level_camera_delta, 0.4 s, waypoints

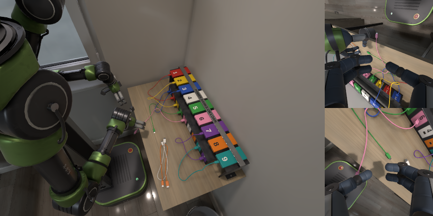R -125 838 456, 53 83 18, 81 -44 -39, 25, tips 0 -22 129, 12 20 130, -12 20 131. L -225 759 570, 40 82 -41, -28 54 80, 25, tips 0 22 129, 12 -21 131, -12 -21 131. Base. Camera 910, 1 82 58, 100 -1 0

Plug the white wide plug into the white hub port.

R440528501518558495499t500500500i500500500m500500500 L500500500500500500499t500500500i500500500m500500500 B500500500
